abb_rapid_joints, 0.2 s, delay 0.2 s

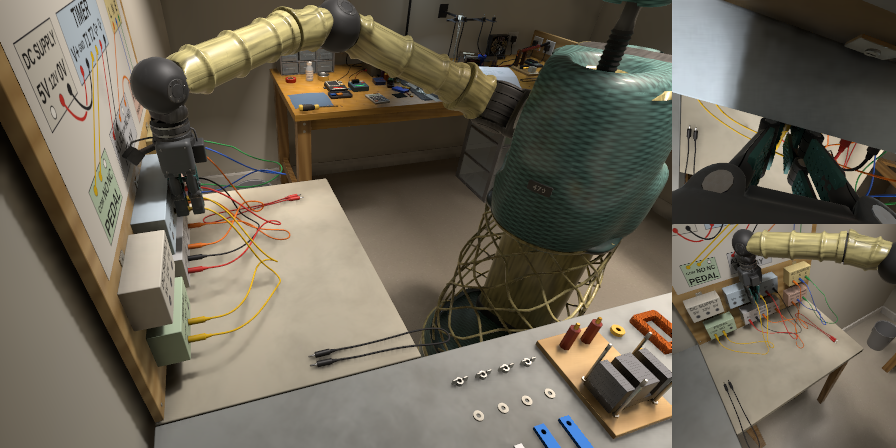R joints 122 34 47 60 -56 -85 41, 932 -401 231, -1 0 -100, -45 -89 1, 10. Torso joints 572. Base. Camera 1171 255 676, -56 -57 -61, -73 69 3
MoveAbsJ [121.7,33.9,47.4,59.6,-55.9,-85.4,41.0], vmax, fine, tool0;
g_MoveTo 10.4;
Set_torso [572.0];
Set_base [0.0,0.0,0.0];

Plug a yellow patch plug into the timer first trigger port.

MoveAbsJ [122.0,34.0,47.2,60.3,-56.3,-84.6,41.4], vmax, fine, tool0;
g_MoveTo 24.6;
